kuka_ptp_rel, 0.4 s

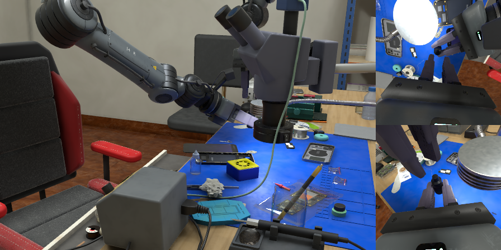R joints 33 20 -99 81 16 -10 -137, 384 131 835, 43 78 -45, 87 -49 0, 22. L joints 85 29 -124 110 -54 -18 -85, 379 141 908, 6 -3 -100, -95 -31 -5, 22. Torso joints 550. Base. Camera 946 -873 1160, -59 76 -29, 79 62 2

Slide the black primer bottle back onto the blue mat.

R: PTP_REL {A1 -3.17, A2 -2.41, A3 3.87, A4 -9.68, A5 5.82, A6 0.37, A7 2.65}
R: GRIP(0.3)
L: PTP_REL {A1 -1.04, A2 8.32, A3 -1.26, A4 11.41, A5 7.54, A6 -17.11, A7 -3.18}
